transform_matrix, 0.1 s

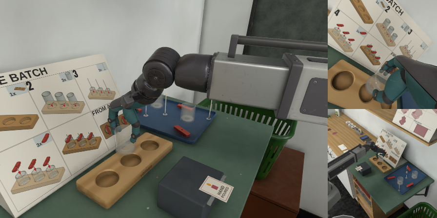R 728 -128 107, 0 -1 -100, 88 -48 1, 49, tips 15 14 122, 24 78 123, 6 79 123, -8 28 65, -17 31 56. Camera 544 349 426, 15 -89 -43, -98 -19 5
matrix: 0.476 0.880 -0.001 0.728 0.880 -0.476 -0.013 -0.128 -0.012 0.006 -1.000 0.107; gripper: 0.049; thumb: 0.015 0.014 0.122; index: 0.024 0.078 0.123; middle: 0.006 0.079 0.123; ring: -0.008 0.028 0.065; little: -0.017 0.031 0.056

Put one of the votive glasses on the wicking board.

matrix: 0.473 0.881 -0.002 0.736 0.881 -0.473 -0.007 -0.077 -0.007 0.002 -1.000 0.109; gripper: 0.035; thumb: 0.016 0.029 0.119; index: 0.023 0.069 0.122; middle: 0.006 0.070 0.121; ring: -0.008 0.029 0.064; little: -0.016 0.030 0.058
